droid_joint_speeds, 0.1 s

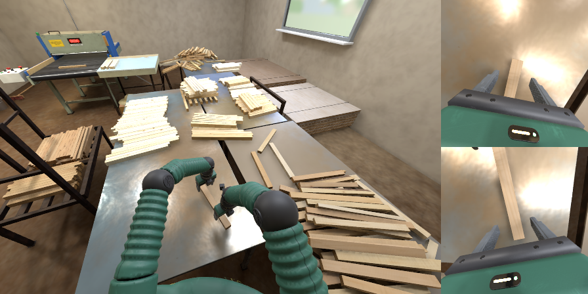R joints -28 54 4 93 -2 22 168, 505 88 85, 15 14 -98, 70 -71 0, 80. L joints 17 70 32 68 -53 49 -105, 649 229 85, 15 15 -98, 70 -71 0, 80. Torso joints 627. Base. Head 12 42. Camera 117 19 921, 73 15 -67, 21 -98 0

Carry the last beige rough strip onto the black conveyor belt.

[-0.01, 0.34, -0.03, -0.18, 0.02, -0.14, -0.04, 0.36, -0.06, 0.29, -0.08, -0.16, -0.07, -0.16, -0.06, 0.37, -0.002, 0.000, 0.000, 0.00, 0.00, 0.00]
